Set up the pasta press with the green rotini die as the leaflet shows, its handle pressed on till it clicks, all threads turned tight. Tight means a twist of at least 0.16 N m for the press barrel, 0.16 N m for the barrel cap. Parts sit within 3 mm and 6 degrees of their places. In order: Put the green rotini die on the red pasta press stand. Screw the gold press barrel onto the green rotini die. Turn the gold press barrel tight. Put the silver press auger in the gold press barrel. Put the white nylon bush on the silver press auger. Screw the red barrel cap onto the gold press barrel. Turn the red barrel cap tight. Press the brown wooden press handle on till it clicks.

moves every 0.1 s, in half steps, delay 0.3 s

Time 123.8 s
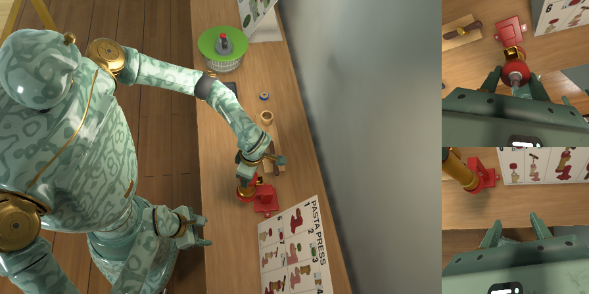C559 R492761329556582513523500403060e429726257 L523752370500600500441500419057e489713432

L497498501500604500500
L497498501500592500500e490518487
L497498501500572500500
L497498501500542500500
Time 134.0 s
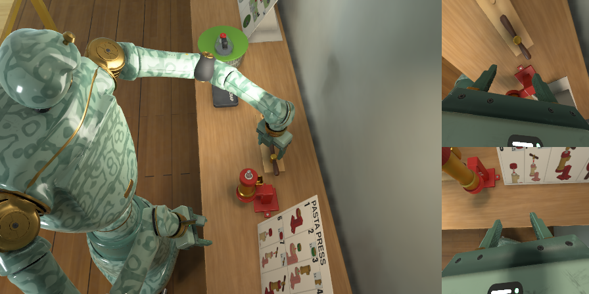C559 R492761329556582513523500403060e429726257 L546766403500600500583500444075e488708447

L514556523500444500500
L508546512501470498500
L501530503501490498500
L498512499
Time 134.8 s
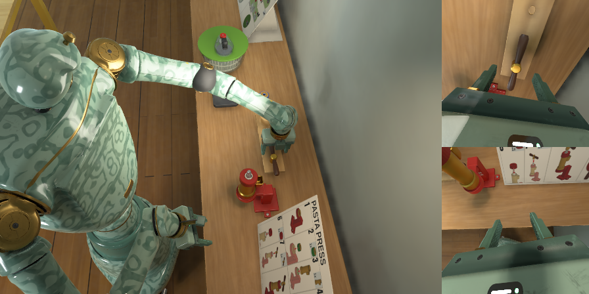C559 R492761329556582513523500403060e429726257 L552784412500600500600500510075e488713441

hold
hold
L501514498500500500470
L502530494
L501542496
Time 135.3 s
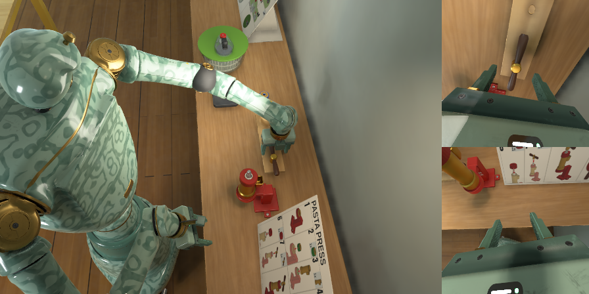C559 R492761329556582513523500403060e429726257 L552784412500600500600500510075e488713441

L501546498
L500544500
L500532500
L500518500
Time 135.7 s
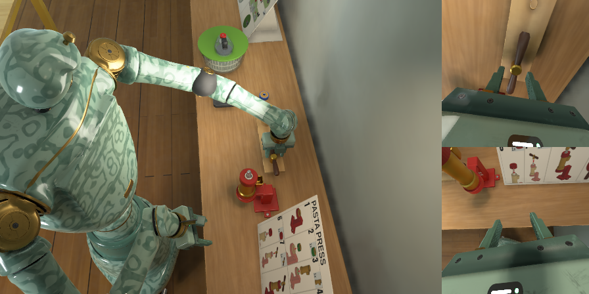C559 R492761329556582513523500403060e429726257 L553791411500600500600500510045e488715435

hold
hold
hold
L500498500500500500460
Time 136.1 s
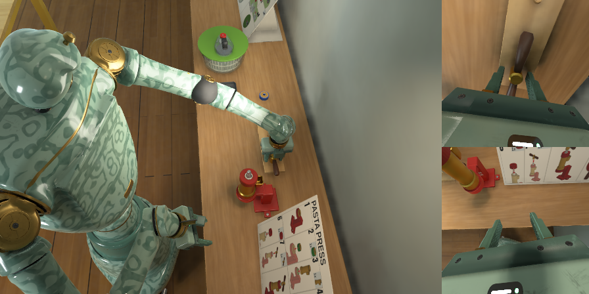C559 R492761329556582513523500403060e429726257 L553797411500600500600500509045e488716431

L500498500500500500460
L500498500500500500460
L498500499500500500490
L500488500500500500490
L500470500500500500490
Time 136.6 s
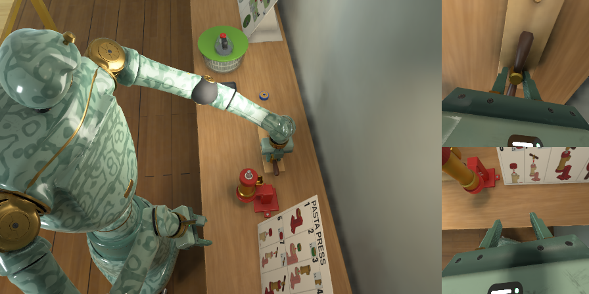C559 R492761329556582513523500403060e429726257 L553797411500600500600500509025e488716430

L499446497
L494424489
L486410475
L479406461500502500500e507472535
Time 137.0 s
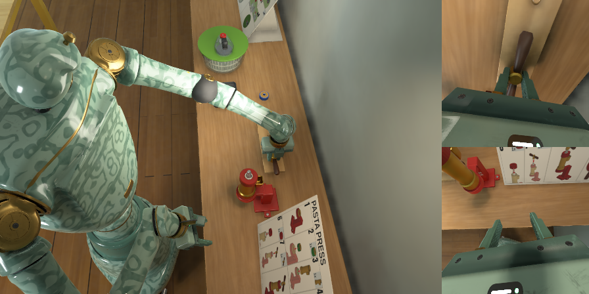C559 R492761329556582513523500403060e429726257 L553793411500600500600500509025e488715436

L474404451
L470408445
L469408442
L471406443
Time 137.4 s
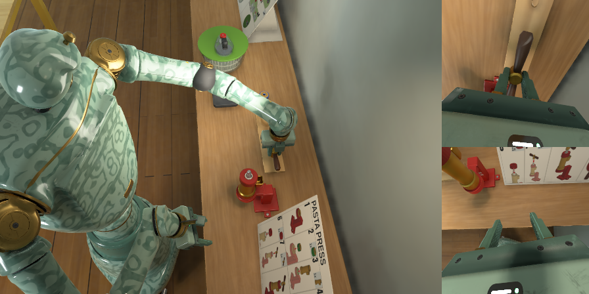C559 R492761329556582513523500403060e429726257 L550774405501600501600499509025e488710444

L470408445
L469406442
L469406442
L468408440499502502500
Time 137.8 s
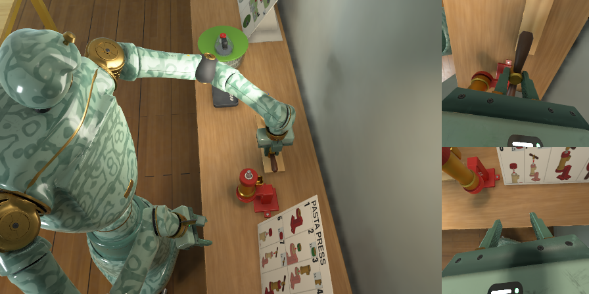C559 R492761329556582513523500403060e429726257 L543755393501600500600499509025e492703444

L464426434
L461454426
L463484431
L473504450
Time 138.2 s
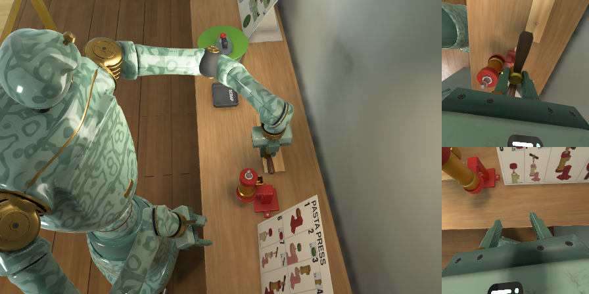C559 R492761329556582513523500403060e429726257 L537736381500600500600500508025e496692439

L484508474
L493504491
hold
hold
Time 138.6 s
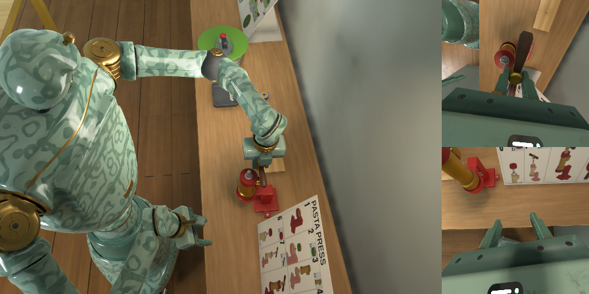C559 R492761329556582513523500403060e429726257 L530734369500600501600500508025e497691432

L500498500
hold
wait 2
L486502503
L474508505
